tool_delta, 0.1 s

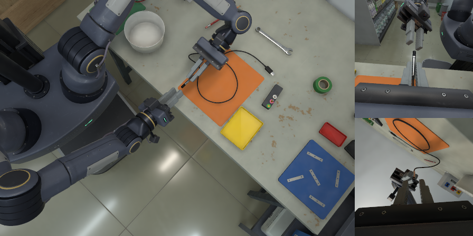R 9 834 258, 66 21 72, -66 61 44, 22. L 62 839 317, -61 45 -65, -73 -1 68, 7. Camera 1760, 2 98 21, 100 -2 0

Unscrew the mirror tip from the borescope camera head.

R500500504500500500500 L500500500500500500493
